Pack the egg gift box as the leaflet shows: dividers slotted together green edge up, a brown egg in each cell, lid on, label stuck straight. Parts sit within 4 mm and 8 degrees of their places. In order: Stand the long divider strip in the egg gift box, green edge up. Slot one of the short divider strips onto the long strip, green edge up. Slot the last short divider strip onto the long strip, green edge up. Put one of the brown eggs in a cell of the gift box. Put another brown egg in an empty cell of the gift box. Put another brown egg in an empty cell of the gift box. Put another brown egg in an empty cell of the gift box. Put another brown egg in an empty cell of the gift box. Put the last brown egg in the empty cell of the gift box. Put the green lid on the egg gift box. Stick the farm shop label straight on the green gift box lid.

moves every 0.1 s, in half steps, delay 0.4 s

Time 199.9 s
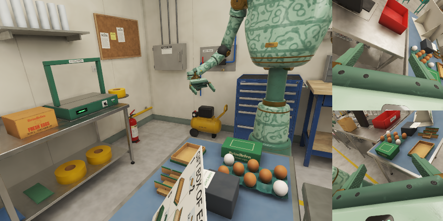C518 R555562520523536410403504477110e601505587 L698560401450547427413476544110e730495503

hold
B500499500
B500497501
B501493503
B501489504
B501486505
B502482507
B502479508
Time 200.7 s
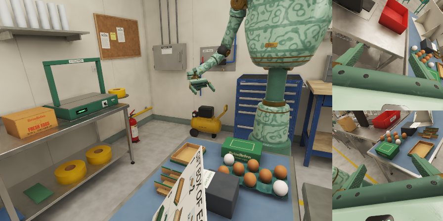C518 R554562521523536410403504476110e600505588 L697561402451547427413476543110e729495504

B502476509
B503473510
B503469512
B503466513
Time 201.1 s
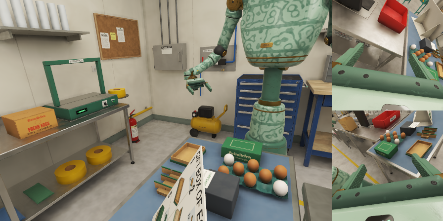C518 R549562524525536410403504474110e593505592 L694561408452547426412476542110e724495510

B504464514
B504461515
B504458515
B504456516
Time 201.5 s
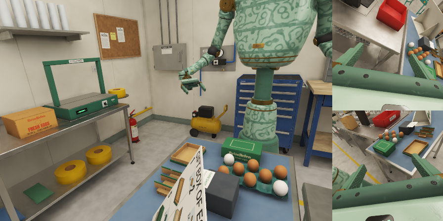C518 R541562528528536411404504472110e585505597 L690561417454547424411476539110e718495518

B505454517
B505453518
B505451519
B505450519
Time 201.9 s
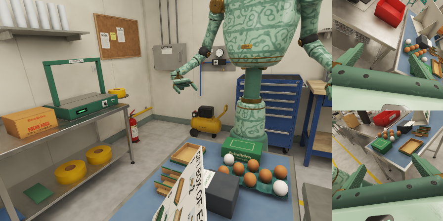C518 R528562534532536412405504468110e570505604 L682561429457547422410476535110e706495531

B505449519
B505449519
B505448519
B506447520
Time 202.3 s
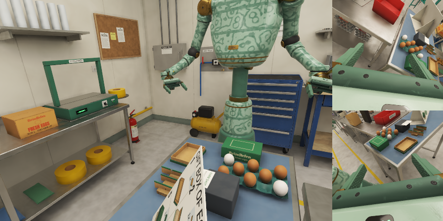C518 R511562542537536414408504462110e546505615 L670561447462547420408476530110e686495552

B506447520
B505447520
B505448520
B506448519
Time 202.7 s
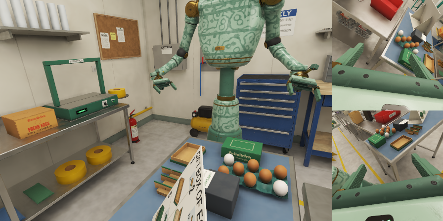C518 R496562548541536416410504457110e530505622 L659561460466547418406476525110e673495564

B505450519
B505451518
B505452518
B505453518
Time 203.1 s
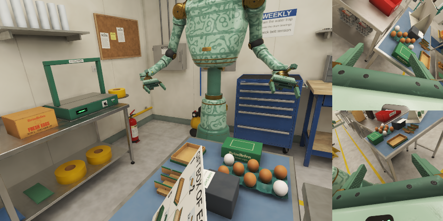C518 R478562553546536419412504452110e508505629 L646560476471547416405476519110e654495580

B504455517
B504458516
B504460515
B504462514
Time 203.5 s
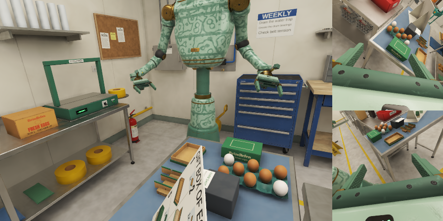C518 R459562558551536422415504447110e481505636 L632560491476547415404476514110e630495597

B504465513
B503468512
B503471511
B502474510
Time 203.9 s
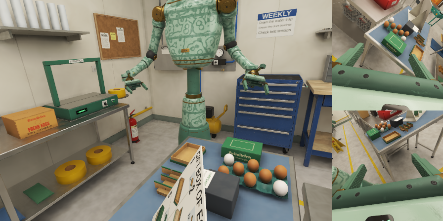C518 R445562561554536424418504443110e464505640 L621560501480547414403476509110e614495607

B502477508
B502481507
B502484506
B501488505
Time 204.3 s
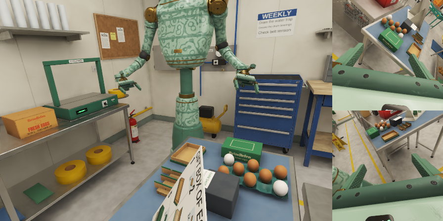C518 R435562562557536426420504441110e453505641 L613560508483547413403476506110e605495613

B501491503
B500495502
B501497501
B504496502
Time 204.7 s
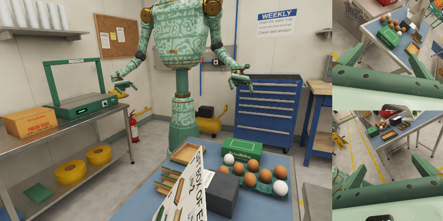C518 R428562563558536427421504439110e444505642 L607560512485547413403476504110e596495617

B509490503
B514484505
B519478507
B524472509
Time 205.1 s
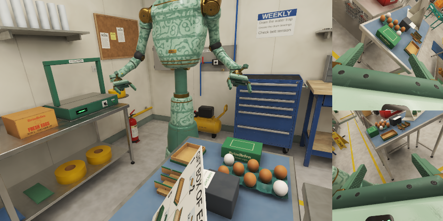C518 R427562563558536427421504439110e442505643 L606560513485547413403476504110e594495619

B529467510
B532464511
B536460513
B538458514
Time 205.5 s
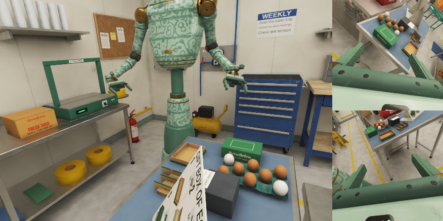C518 R418562558560536428422504437110e433505639 L598561512486547413403476502110e586495617

B539457514
B539456514
B538457513
B538457513
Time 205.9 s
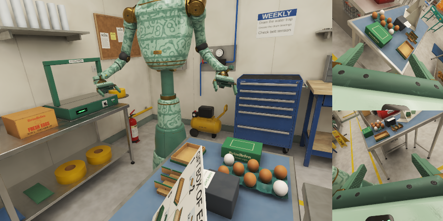C518 R397562547562536431425504434110e407505627 L579561508490547412403476498110e560495612

B535460513
B532464512
B529468510
B524473508
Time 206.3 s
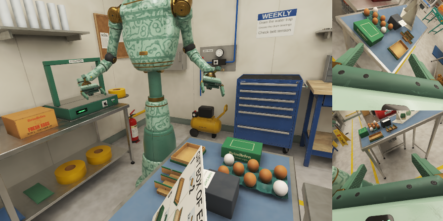C518 R378562536565536433427504432110e388505618 L561560503493547412403476495110e542495608

B519478507
B514484505
B508491503
hold
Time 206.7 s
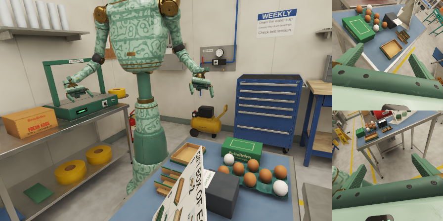C518 R360562524567536435430504429110e365505606 L544560498496547412403476491110e519495601

hold
hold
hold
hold
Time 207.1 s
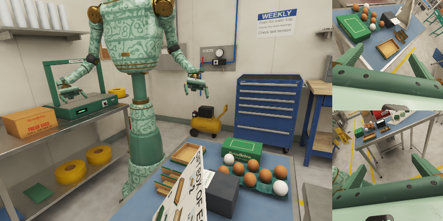C518 R355562521568536436430504428110e359505602 L539560497497547412403476490110e513495600

hold
Re484492507
Re466482515
Re455476517
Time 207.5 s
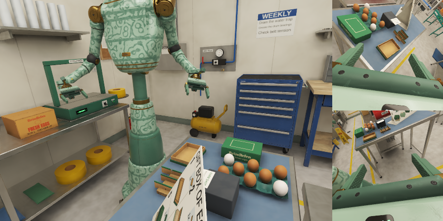C518 R356562521568536436430504428110e359505603 L540561497497547412403476491110e513495600

Re452474514
Re454474507
R497498501e456474504 L500498500500500500460
R497488498502502501500 L500494493499496502460
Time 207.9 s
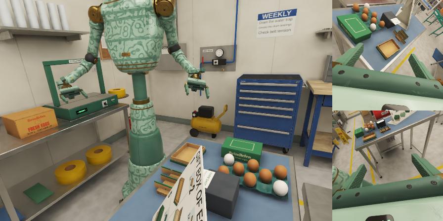C518 R356562521568536436430504428110e353502605 L540561497497547412403476491110e513495600

R493474496505504503500 L494484483496492502460
R488454493509508505500 L488470465491486507460
R482434487512510507500 L485458451489480507464
R480428486514510508500 L482456448489480507500
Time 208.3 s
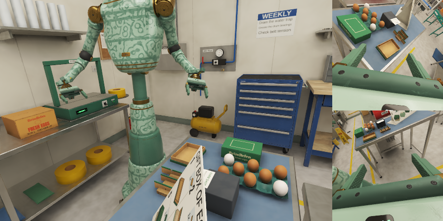C518 R355561521568537436430504429110e345497606 L540560496498546411404476490070e513495600

R482434487512510507500 L486458450489482507500
R487442487510510506500 L486458452489482507500e618476482
R487440487511508504500 L487460455493482508500e634474470
R483422485515510506500 L482454448497478510500e597488451
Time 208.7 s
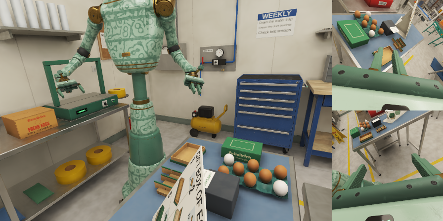C518 R353551519562544435426506433110e340491612 L537553489506541409406471481022e512496599

R476406481517514510500 L475444429500474512500e552512433
R470396480519516511500 L466436420507476511500e536522419
R470398480520516510500 L466438420513478510500e521530410
R475394480520516510500 L468436421517480510500
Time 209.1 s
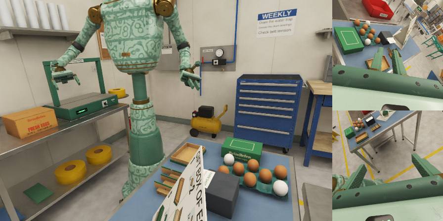C518 R350535516554554436420509440110e326475616 L534543477517535408412463470022e534493593

R476394481519516511500 L470440422521484508500
R476390481519516511500e486312434 L468438421525486508500
R475392480520516510500e511306430 L467436422529488506500
R475394480520516510500e537324434 L464436423532488505500
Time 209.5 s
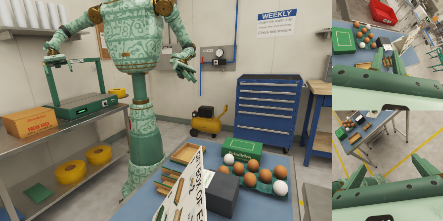C518 R344517512543566438414510450110e314452612 L527531462528541413421459455022e539497579

R475394480519516511500e554350453 L466440424532488505500
R475394483519514511500e561378469 L467438427534490506500
R474392485519514511500e561402480 L466436428536490505500
R476392486520514510500e553426490 L465436430535490507500
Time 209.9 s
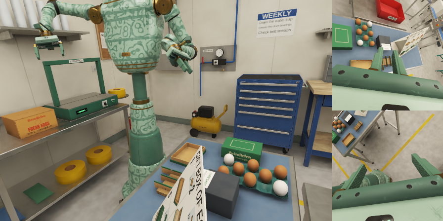C518 R339491508529579445407509464110e314405596 L520517444535560428429466438022e535503545

R474394485522516511500e551436489 L465436430536488510500
R474404485519514511500e553442481 L464440435534488513500
R478414487515512509500e558444474 L468438437531488514500
R486434492512508507500e548458478 L471444443530488513500
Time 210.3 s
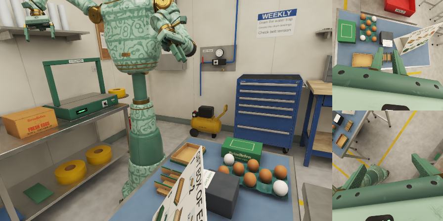C518 R333469504516588455403505475110e326383591 L513504428537577448436481426022e528493512

R490458497506506506500e533474484 L473452451525490513500
R493482500502502504500 L478462466517492510500
L482474480510496506500
L489486491505498503500
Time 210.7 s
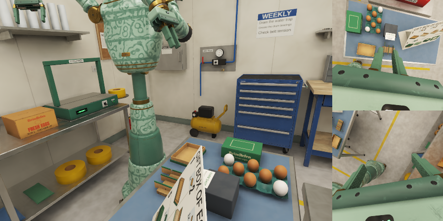C518 R329451501506593464401501484110e337372587 L507492414534590472444495417022e518472489

hold
hold
hold
L500500500
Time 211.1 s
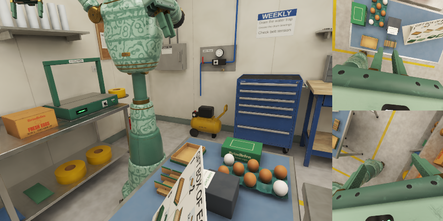C518 R328449501505594465401499485110e339370586 L504487409530594483448501415022e511462483

hold
R499504502 L498504499
R500514500e498514499 L500514500e485522502
R500524500e500528500 L502526501e477538503
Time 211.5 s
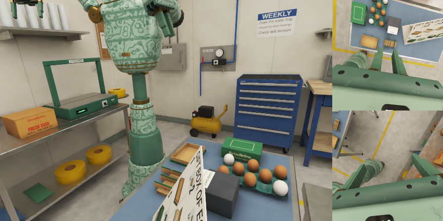C518 R328449501505594465401499485110e339370586 L504486409529594483448500415022e510461482

R500534500e500538500 L500534500e480548502
R500540500e500542500 L500540500e480550502
R502550501e498544496 L499550502e478556506
R502552501e498544496 L500552500e478554506
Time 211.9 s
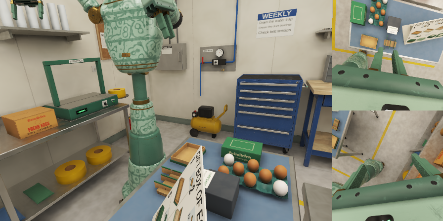C518 R328452501505594465401499485110e339373586 L503490409529594483448500415022e507466482

R500546500e499542497 L500546500e484550504
R500540500e499542497 L500540500e487546502
R500540500e499542497 L499540502e487546502
R499542502e499542497 L502542501e487546502
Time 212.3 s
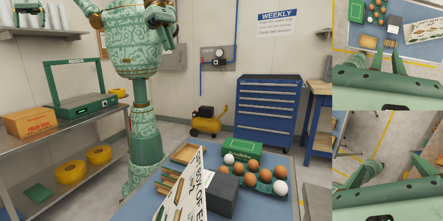C518 R328461500505594466401499485110e339380586 L503498409529594483448500414022e504474483

R499542502e499542497 L500540500e490544501
R500542500501500498500e499544497 L500542500e490546501
R500544500e499546497 L500542500e487548502
R500546500e499546497 L500544500e487550502
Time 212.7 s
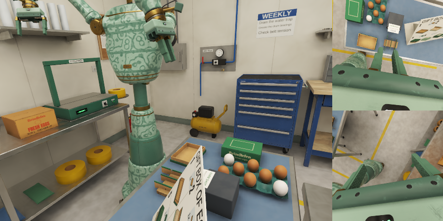C518 R328470500505594465401499485110e339389585 L503508409529594483448500414022e501484483

R500548500e499546497 L499544502e487550502
R500546500e498546496 L501544503e487548502
R500546500502500501500e498544496 L502544501e487548502
R501544498e499544495 L500542500e488546500
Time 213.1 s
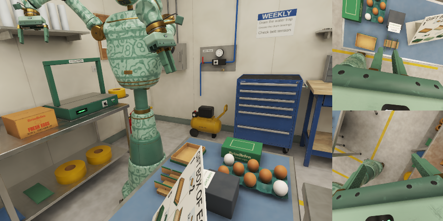C518 R328481500505594466401500485110e338401585 L503518409529594483448500414022e498496484

R501544498e500544496 L500542500e488546500
R501546498e499544497 L500542500e488546500
R500544500e498544496 L500540500e487544499
R498546499501500498500e499544495 L500540500e484546500
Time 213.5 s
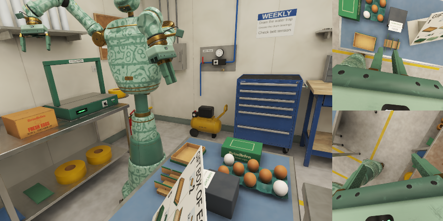C518 R328490500505594467401500485110e338408584 L503526409529594483448500414022e496504484

R498548499e498546492 L500542500e481548500
R499544497e499544495 L499540502e481546500
R501536498502500501500e499542497 L499532502e479542499
R501524498e501532498 L500520500e479528499
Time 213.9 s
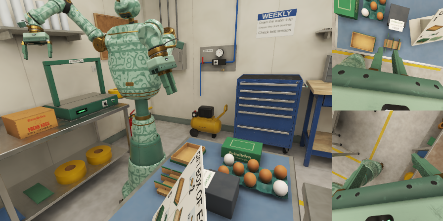C518 R328501499505594467401500485110e338420583 L504537409530594483448500414022e492516484

R500514500e501518498 L500510500e481512500
Re498504499 Le485502502
hold
hold
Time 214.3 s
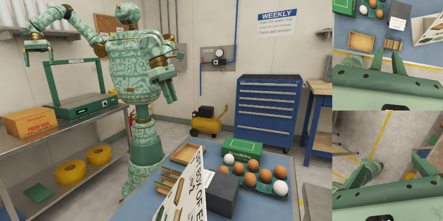C518 R328509499505595468401500485110e338428582 L503544409529594483448500414022e488524483

hold
hold
R500502500 L502502501
R500508500e501508498 L502510501e490510501
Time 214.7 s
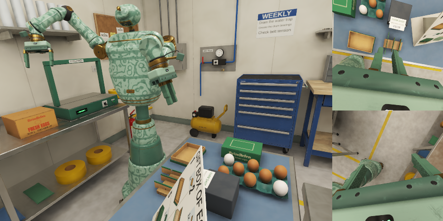C518 R328509499505595468401500485110e338429582 L503544409530594483449501414022e486524483

R500518500e500520500 L500520500e483520501
R500530500e500530500 L497530501500502500500e480530502
R500540500e498538499 L500538500e481538500
R500548500501500498500e498542496 L500548500e483544501
R502552501e496544495 L500552500e486548501
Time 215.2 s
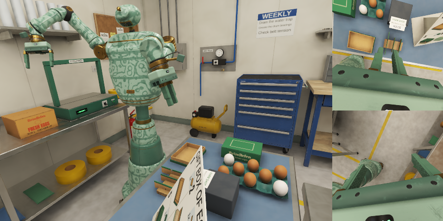C518 R328511499505595468401500485110e338431582 L504546409529594483449501414022e484526483

R500550500e498542496 L500550500e486548501
R500546500e498542499 L500546500e487546499
R500542500e500540500 L500540500e488544497
R501542503e500540500 L500542500e488546497
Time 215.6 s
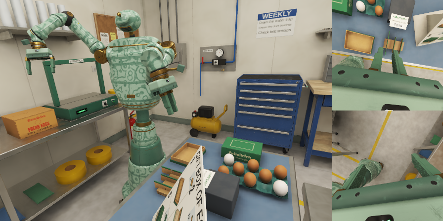C518 R327520498506595468401501485110e337437582 L503555409529594483448501415022e482533484

R501540503e500542500 L500542500e488546497
R500540500e500542500 L500542500e489546496
R500544500e499542497 L500542500e489548496
R500546500e499544497 L502546501e488548497
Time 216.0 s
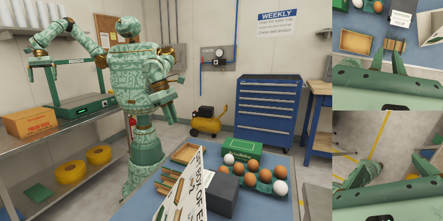C518 R327530498506595468401501485110e337446581 L503565408529594483448501415022e479542483

R500542500e498542499 L500542500e486546496
R500542500e498542499 L500540500e489546496
R502544501e498542499 L499542502e489548496
R502542501e498540499 L500542500e486546496
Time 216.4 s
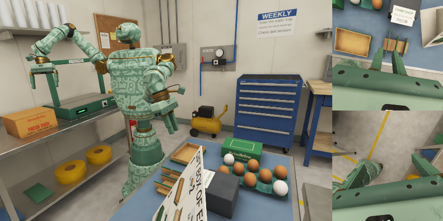C518 R327540498506595468401501485110e337457581 L503575408529594483448501415022e476555482

R502542501e498540499 L500542500e486544496
R500538500e500540500 L502540501e487544495
R500540500e501540498 L502540501e484546495
R502540501e500540500 L500540500e484544495
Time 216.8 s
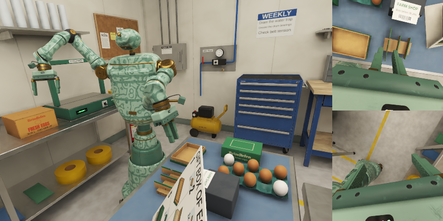C518 R327548498506595468401501485110e337464580 L503583408529594483448501415022e474563482

R501542503e500540500 L500540500e484544495
R501538503e499540502 L502538501e482544494
R501536503e501540503 L501536503e481542493
R502530501e502540504 L501528503e479538492
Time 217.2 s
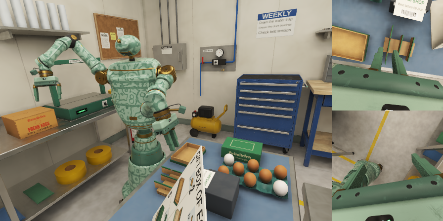C518 R328558498506595468401501485110e337474580 L503593408529594483448501415022e470574480

R501520503e504530505 L500518500e482526491
R501508503e502514504 Le488510497
L501500503498500499500
hold
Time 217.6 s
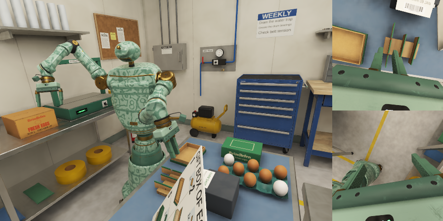C518 R328566498506595468401501485110e337483581 L503601409529594483448501415022e466583479

hold
hold
L501502498
L502512497501498503500
